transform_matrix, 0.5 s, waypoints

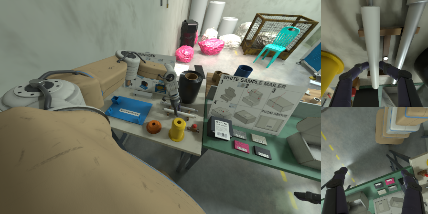R 317 -260 286, 0 0 -100, 0 100 0, 126, tips 0 -74 146, 0 74 147. L 486 282 36, 15 -26 -95, 90 44 2, 18, tips 0 17 145, 0 -18 146. Base. Head 44 49. Camera 75 55 622, 47 46 -76, 70 -72 0
right matrix: -1.000 0.001 -0.003 0.317 0.001 1.000 0.000 -0.260 0.003 0.000 -1.000 0.286; gripper: 0.126; thumb: 0.000 -0.074 0.146; index: 0.000 0.074 0.147
left matrix: -0.416 0.897 0.149 0.486 0.859 0.442 -0.260 0.282 -0.299 0.020 -0.954 0.036; gripper: 0.018; thumb: 0.000 0.017 0.145; index: 0.000 -0.018 0.146
base: 0.000 0.000 0.000
head: 0.774 0.857

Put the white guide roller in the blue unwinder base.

right matrix: -1.000 0.001 -0.003 0.316 0.001 1.000 0.000 -0.259 0.003 0.000 -1.000 0.286
left matrix: -0.417 0.897 0.149 0.427 0.858 0.442 -0.260 0.342 -0.299 0.020 -0.954 0.080; gripper: 0.003; thumb: 0.000 -0.009 0.133; index: 0.000 0.018 0.126
head: 0.771 0.858
